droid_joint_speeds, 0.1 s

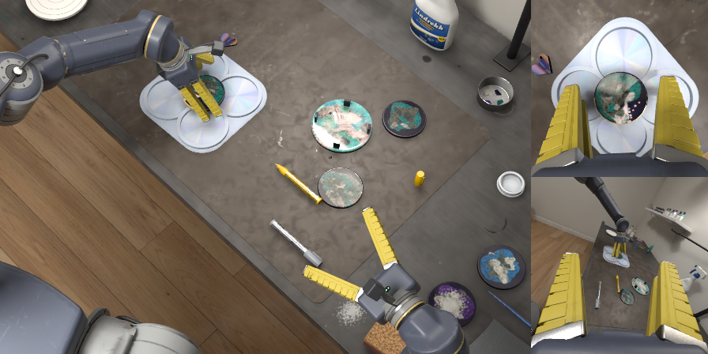R joints -10 28 42 116 -97 99 -107, 403 -401 275, 56 82 -7, 79 -51 34, 110. L joints 76 -1 -121 32 -64 49 -57, 786 -26 22, 18 -38 -91, -90 -44 0, 110. Camera -208 -490 1634, 45 16 -88, 29 -96 -2

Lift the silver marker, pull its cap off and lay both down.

[-0.03, 0.11, -0.10, 0.00, -0.15, -0.03, 0.11, 0.00, 0.21, 0.13, -0.09, 0.46, -0.06, -0.13, 0.36, 0.00]
